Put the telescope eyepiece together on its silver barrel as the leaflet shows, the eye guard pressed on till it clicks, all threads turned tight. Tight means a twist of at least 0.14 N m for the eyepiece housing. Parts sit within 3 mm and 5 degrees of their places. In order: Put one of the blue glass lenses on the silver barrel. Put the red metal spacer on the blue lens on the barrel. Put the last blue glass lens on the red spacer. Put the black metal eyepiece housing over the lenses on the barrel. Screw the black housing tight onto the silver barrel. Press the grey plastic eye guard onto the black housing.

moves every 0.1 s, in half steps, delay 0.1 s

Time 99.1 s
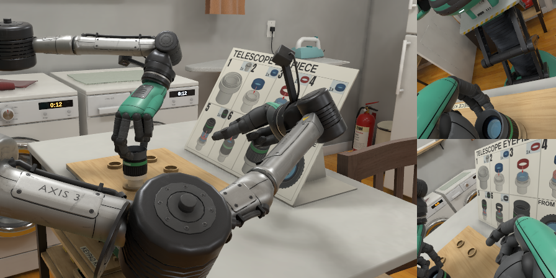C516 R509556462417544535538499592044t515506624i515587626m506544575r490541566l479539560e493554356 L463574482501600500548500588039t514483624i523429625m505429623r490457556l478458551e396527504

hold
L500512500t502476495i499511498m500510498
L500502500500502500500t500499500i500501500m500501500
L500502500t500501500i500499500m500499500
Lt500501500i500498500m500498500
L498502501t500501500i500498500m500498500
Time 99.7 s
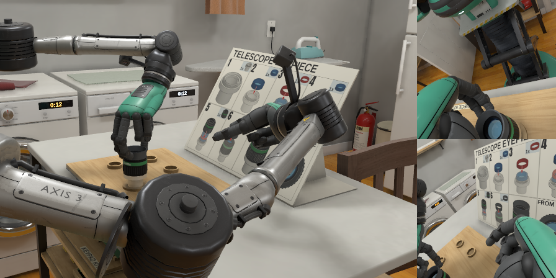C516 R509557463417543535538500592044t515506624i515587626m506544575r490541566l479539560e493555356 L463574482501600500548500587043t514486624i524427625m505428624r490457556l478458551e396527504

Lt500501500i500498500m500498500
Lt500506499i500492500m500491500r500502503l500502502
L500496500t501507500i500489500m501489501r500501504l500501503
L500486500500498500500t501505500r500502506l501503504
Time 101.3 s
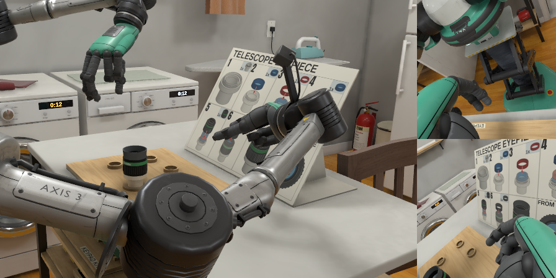C516 R509557463417543535538500592044t515506624i515587626m506544575r490541566l479539560e493554356 L447545491501600500548499588062t515492624i524415625m506415625r490460566l478461559e382516509

hold
hold
L500500500
hold
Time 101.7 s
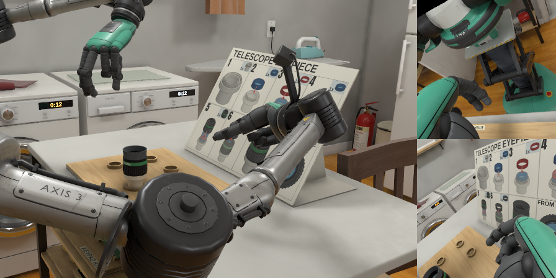C516 R509557463417543535538500592044t515506624i515587626m506544575r490541566l479539560e493554356 L446544491501600500548499588062t515492624i524415625m506415625r490460566l478461559e382516509

hold
hold
hold
hold
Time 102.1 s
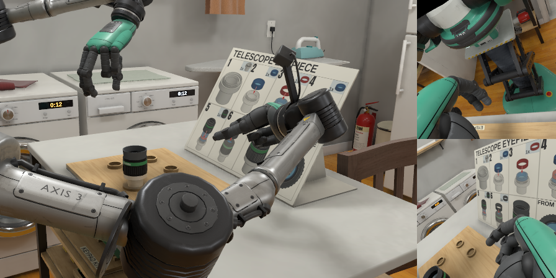C516 R509557463417543535538500592044t515506624i515587626m506544575r490541566l479539560e493554356 L446544491501600500548500588062t515492624i524415625m506415625r490460566l478461559e382516509

hold
hold
hold
hold
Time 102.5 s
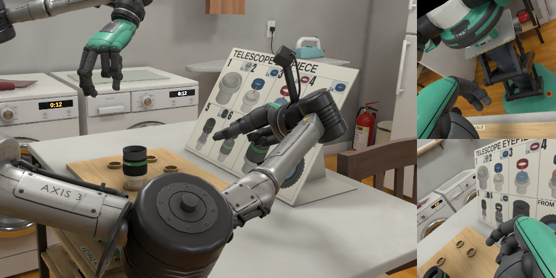C516 R509557463417543535538500592044t515506624i515587626m506544575r490541566l479539560e493554356 L446544491501600500548500588062t515492624i524415625m506415625r490460566l478461559e382516509

done
